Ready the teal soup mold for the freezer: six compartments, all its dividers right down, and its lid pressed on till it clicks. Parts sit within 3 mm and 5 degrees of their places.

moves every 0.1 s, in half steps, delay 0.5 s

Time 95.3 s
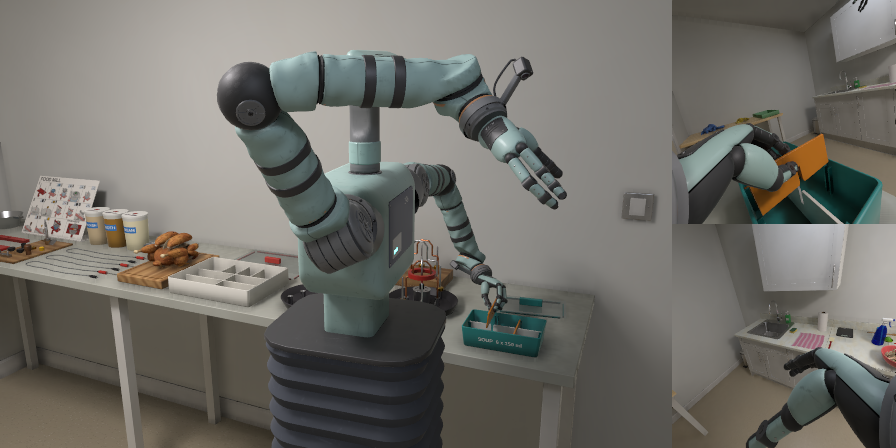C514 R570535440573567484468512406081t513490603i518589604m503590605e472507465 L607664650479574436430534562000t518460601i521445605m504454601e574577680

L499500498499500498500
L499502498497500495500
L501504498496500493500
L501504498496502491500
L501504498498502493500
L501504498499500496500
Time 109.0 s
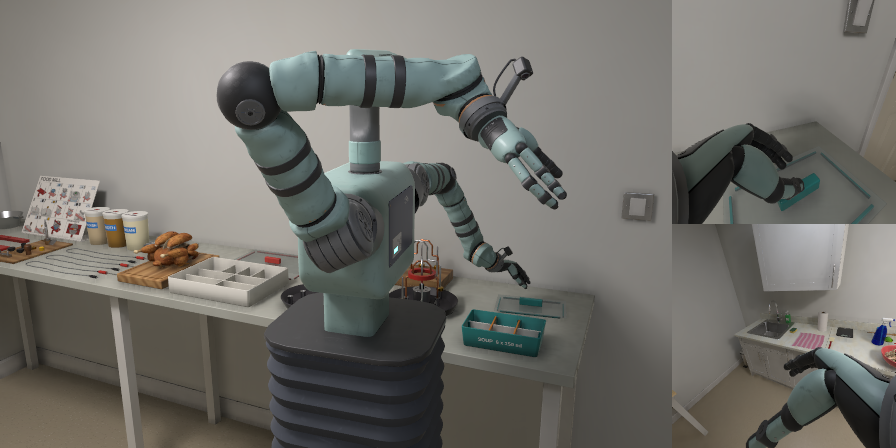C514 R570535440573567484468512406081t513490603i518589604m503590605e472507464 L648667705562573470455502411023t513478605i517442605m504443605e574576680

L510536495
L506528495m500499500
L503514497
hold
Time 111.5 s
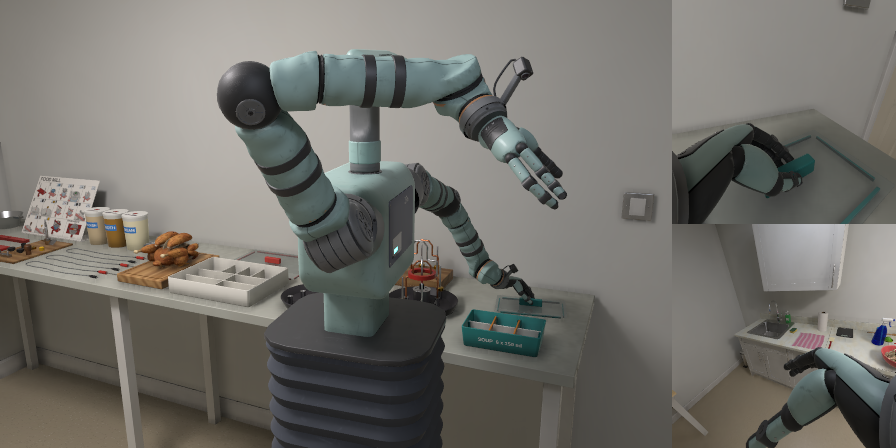C514 R570535440573567484468512406081t513490603i518589604m503590605e472507464 L652680704562573470455502411011t514472605i518448604m503450601e576591675

L476410460500502500500
L462434437498504499500
L452462422498506499500
L448484414500506500500
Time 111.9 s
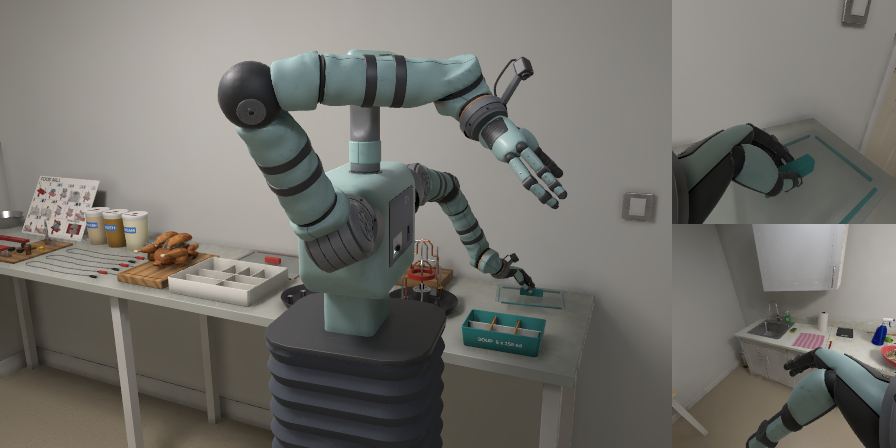C514 R570535441573567484468512406081t513490603i518589604m503590605e472507464 L652670704562573471455502411011t514472605i518448604m503450601e576582678

L447494410500506500500
L445498409498506499500
L445498409498506499500
L445496409
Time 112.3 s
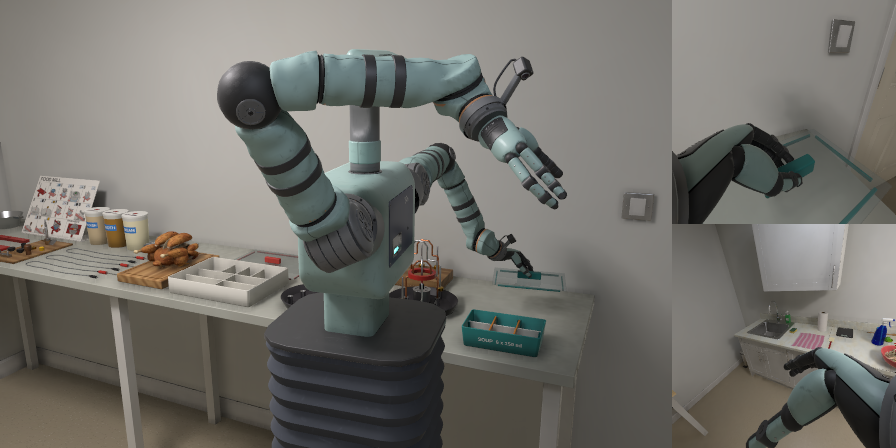C514 R570535440573567484468512406081t513490603i518589604m503590605e472507464 L644653692561573469454502411011t514472605i518448604m503450601e572559681

L445498409500506500500
L447500410498506499500
L448504412498506499500
L454518422
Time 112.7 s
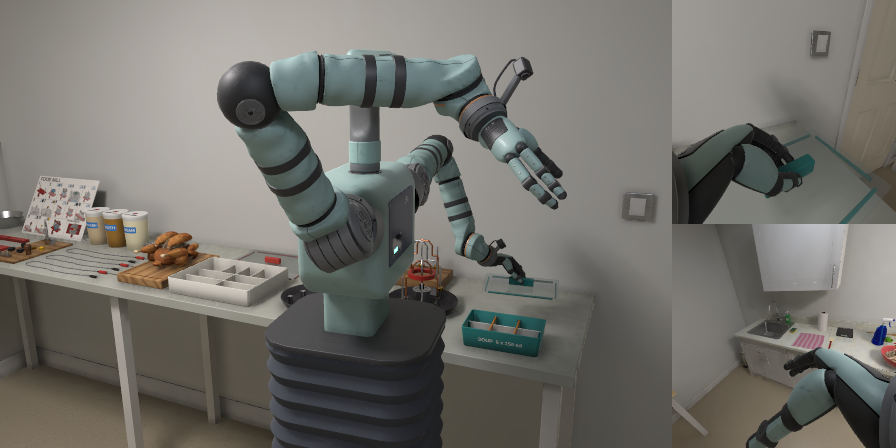C514 R570535440573567484468512406081t513490603i518589604m503590605e472507465 L632653673560573467451502413011t514472605i518448604m503450601e571556681

L462528437
L475528457
L484522475
L491512487
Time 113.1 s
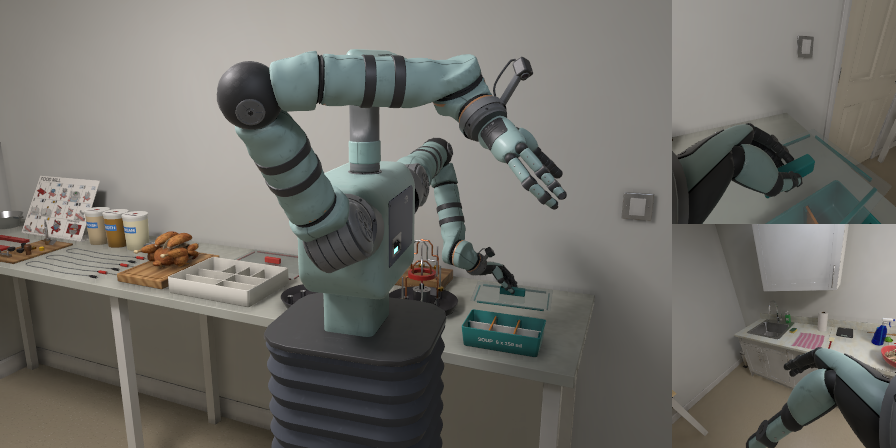C514 R570535440573567484468512406081t513490603i518589604m503590605e472507465 L621654653559573465448502415011t514472605i518448604m503450601e571560681

hold
hold
hold
hold
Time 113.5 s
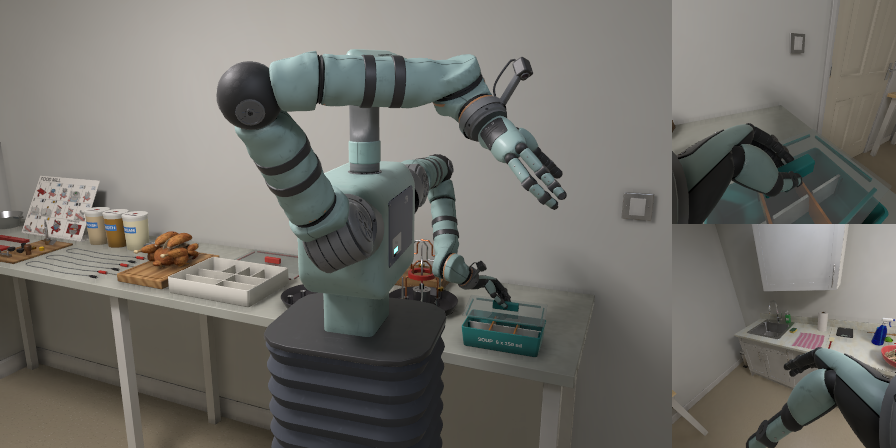C514 R570535440573567484468512406081t513490603i518589604m503590605e472507464 L615659644559573465447502415011t514472605i518448604m503450601e572570682

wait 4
L502506501498504501500
L502514501494506500500
L500516500494506500500
L500514500496504501500
L500512500
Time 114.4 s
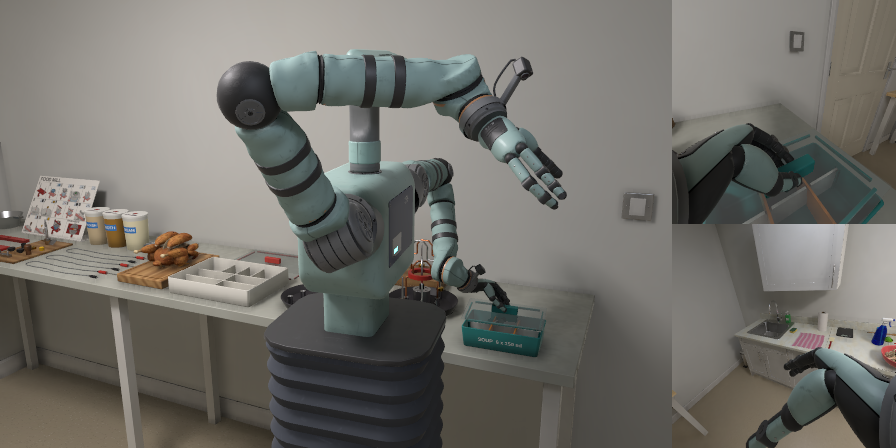C514 R570535440573567484468512406081t513490603i518589604m503590605e472507464 L614660643559573465447502415011t514472605i518448604m503450601e572573681

L500512500
L498510499
L498508499
L501508498
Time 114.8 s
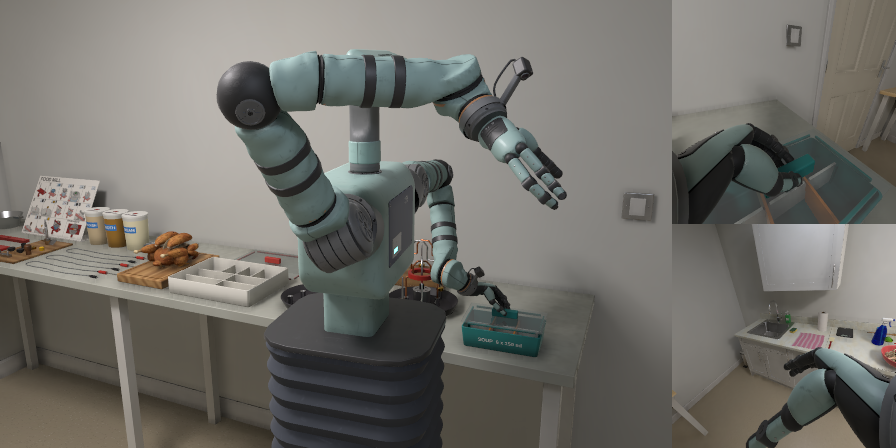C514 R570535440573567484468512406081t513490603i518589604m503590605e472507464 L615664643557571459444498417011t514472605i518448604m503450601e572574681

L501510498
L501514498
L501518498
L501520498e507514496
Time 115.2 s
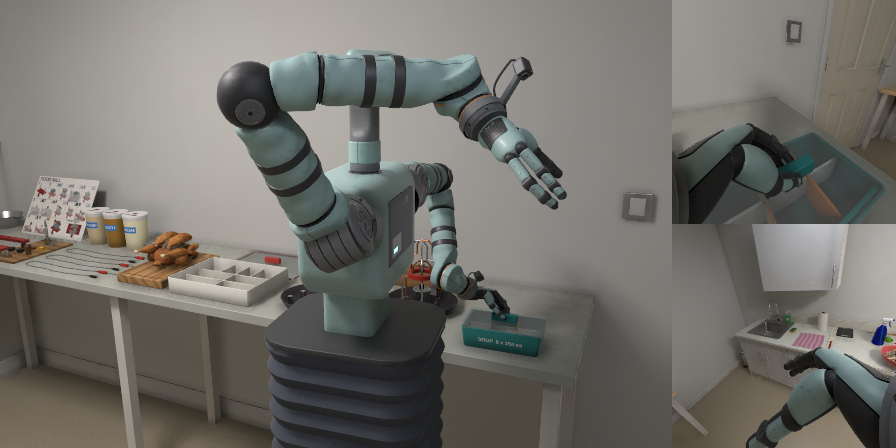C514 R570535440573567484468512406081t513490603i518589604m503590605e472507464 L614667643557571459444498417011t514472605i518448604m503450601e572576681

L502520499
L502524499
L501526498499500504500
L501526498
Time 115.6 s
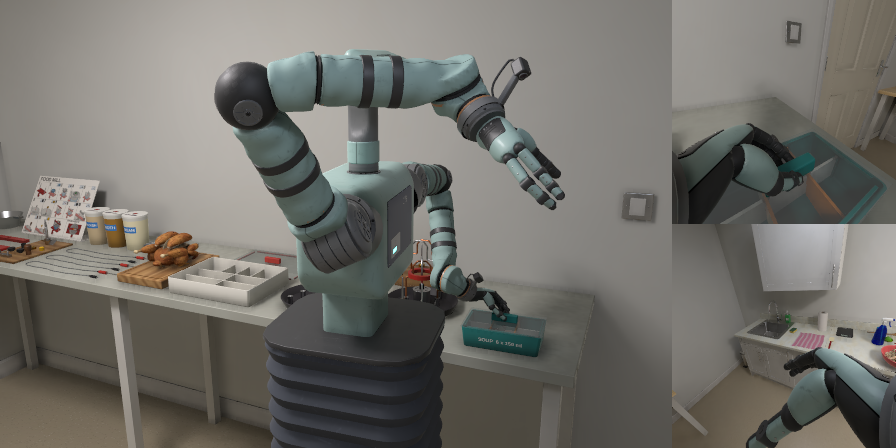C514 R569535440573567484468512406081t513490603i518589604m503590605e472507464 L614668643558571459443499418010t516472605i518448604m504450601e572578681

Lm500505499
hold
hold
L500518500t498492498i500504499m500503500
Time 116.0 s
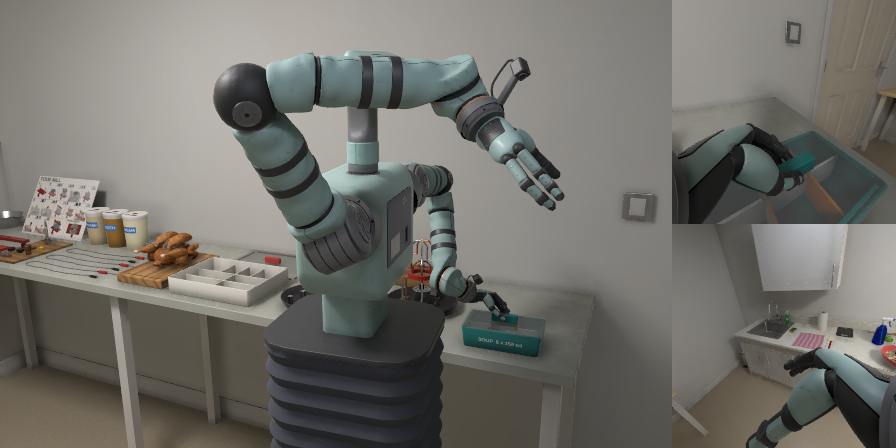C514 R569535440573566484468512406081t513490603i518589604m503590605e472507465 L614668643558570459443499418010t516472605i518448604m504450600e573578681

L500510500t500501500i500501500m500501500
L502506501i500499500m499500500
L502502499t500502500i500499500m499499500
L501500498t500502500i500498500m500497501
L498498499t500502500i500497500m500496502
Lt498512499i500490501m500485505
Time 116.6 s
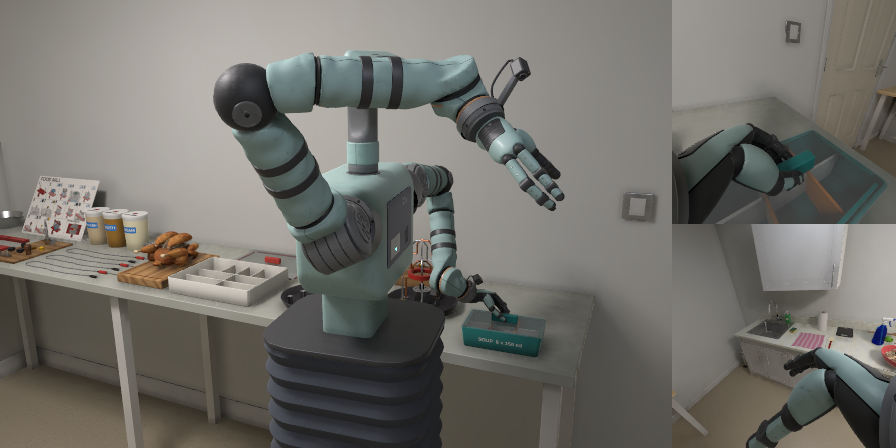C514 R569535440573567484468512406081t513490603i518589604m503590605e472507465 L614668643557571459443499418012t517472605i519447604m505449599e573578681

L500494500t497516499i499484501m499477506
L500480500t497515499i499486501m499473505
L499462504i499492500m498472502
L500440515t499504500i500498500m499489501
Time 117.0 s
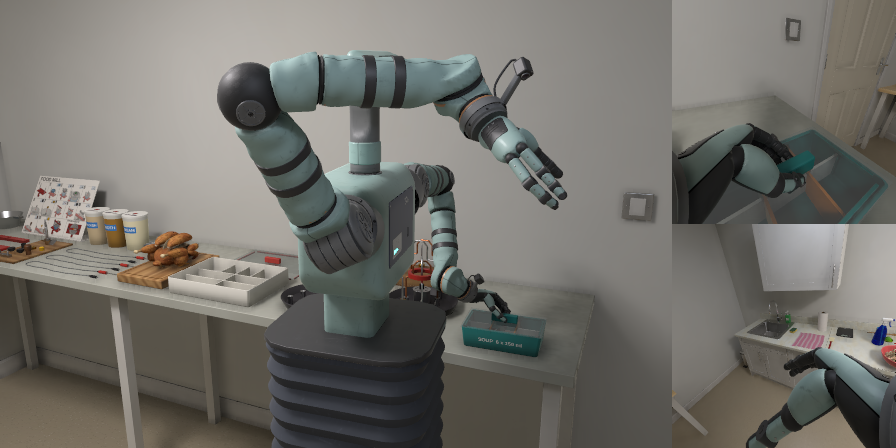C514 R570535440573567484468512406081t513490603i518589604m503590605e472507465 L614668643557571459443498418016t517475605i519445604m505449598e573578681

L501424527t499501500m500503501
L504422545m500510501
L506428560m500510500
L508438560m500507500
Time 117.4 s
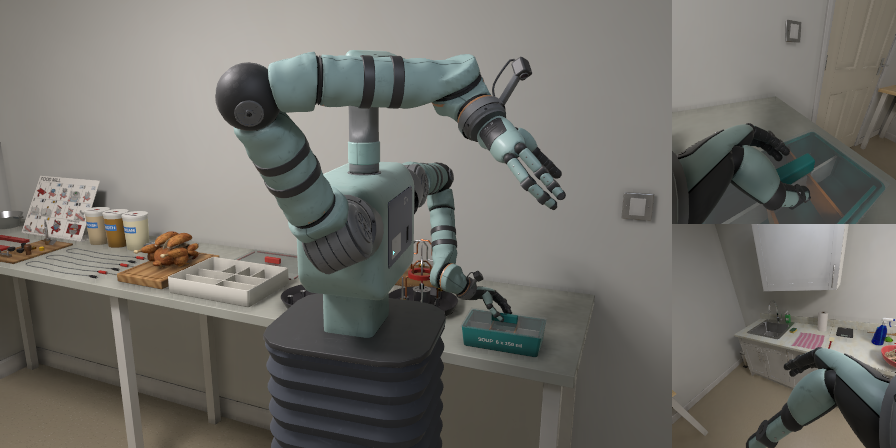C514 R569535440573567484468512406081t513490603i518589604m503590605e472507465 L614665643557571459443498418050t514490604i518430605m504425604e573576681

L507446554
L507460541
L505474526
L503486511
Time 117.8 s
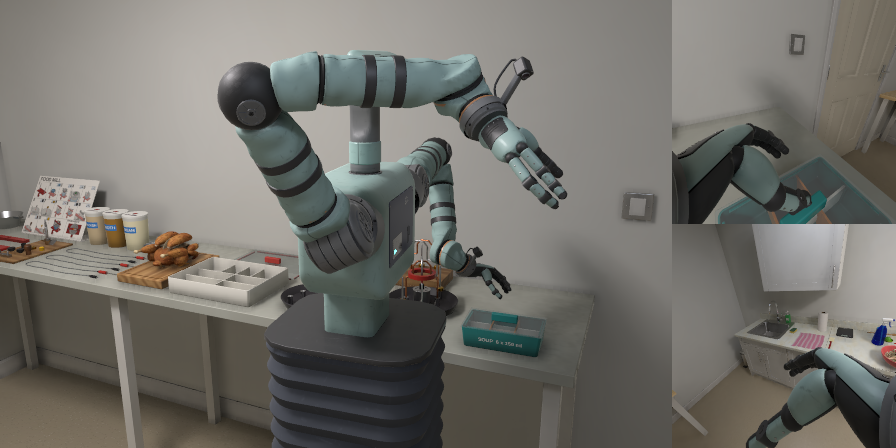C514 R570535440573567484468512406081t513490603i518589604m503590605e472507465 L615650651557571459443497418053t513492604i518429605m503424605e570558682

hold
hold
hold
hold
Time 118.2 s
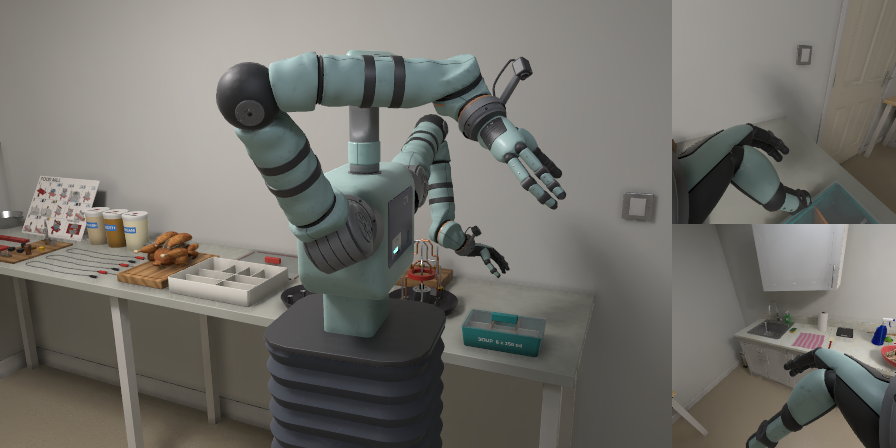C514 R570535440573567484468512406081t513490603i518589604m503590605e472507465 L616640662557571459443497418050t513492604i518429605m503430605e567542678

hold
hold
hold
hold
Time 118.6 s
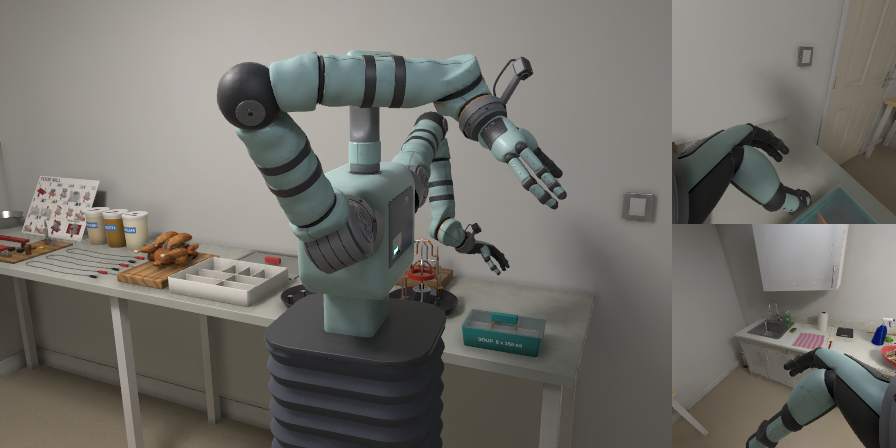C514 R570535440573567484468512406081t513490603i518589604m503590605e472507465 L616639663557571459443497418050t513492604i518429605m503430605e567540678

hold
hold
hold
hold
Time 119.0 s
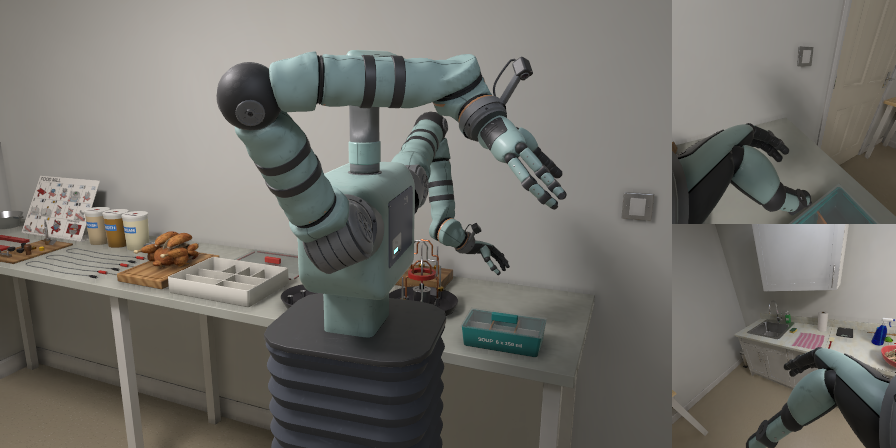C514 R570535440573567484468512406081t513490603i518589604m503590605e472507465 L616639663557571459443497418050t513492604i518429605m503430605e567540678

done
